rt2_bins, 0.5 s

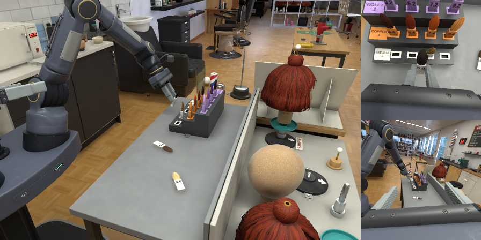R 342 -88 358, 29 95 -7, 93 -27 24, 110. L 420 507 102, 55 -1 -84, -5 -100 -2, 21. Base. Camera 836 -460 559, -32 82 -48, 93 36 -2

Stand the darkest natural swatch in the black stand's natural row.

0 128 128 128 128 128 128 0 156 186 115 120 60 136 254 128 128 128
